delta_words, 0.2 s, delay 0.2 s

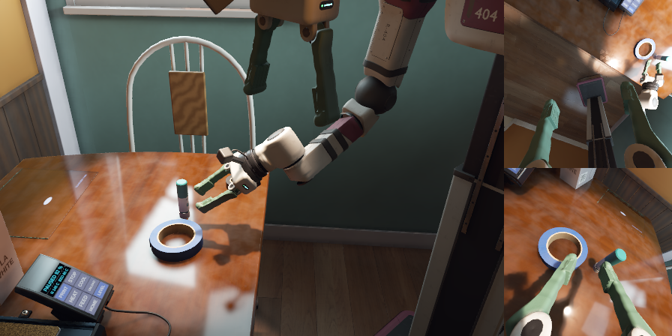R -105 540 780, -81 58 -3, -17 -19 97, 38. L 41 182 457, 0 100 0, -64 0 77, 100. Camera 629, 0 51 86, 100 0 0

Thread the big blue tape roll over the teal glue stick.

R left 30 down 23 near 8 tipnear 11 cw 27 tipright 14 L right 0 tipaway 0
